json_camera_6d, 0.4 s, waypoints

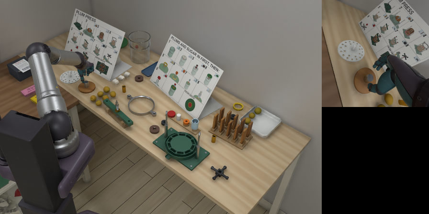R -427 -167 2095, -1 73 68, 10 -68 73, 50, tips 15 14 124, 24 79 125, 6 79 125, -10 40 66, -22 39 60. Base. Camera 1391, 1 -73 -68
{"arm": {"position": [-0.427, -0.167, 2.095], "rotation": [-0.995, -0.074, 0.062, 0.095, -0.679, 0.728], "gripper": 0.050, "thumb": [0.015, 0.014, 0.124], "index": [0.024, 0.079, 0.125], "middle": [0.006, 0.079, 0.125], "ring": [-0.010, 0.040, 0.066], "little": [-0.022, 0.039, 0.060]}, "base": [0.000, 0.000, 0.000]}

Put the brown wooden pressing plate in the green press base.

{"arm": {"position": [-0.423, -0.137, 2.120], "rotation": [-0.995, -0.074, 0.062, 0.096, -0.678, 0.729], "gripper": 0.051, "thumb": [0.015, 0.014, 0.124], "index": [0.024, 0.079, 0.125], "middle": [0.006, 0.079, 0.125], "ring": [-0.010, 0.040, 0.066], "little": [-0.021, 0.039, 0.059]}, "base": [0.000, 0.000, 0.000]}
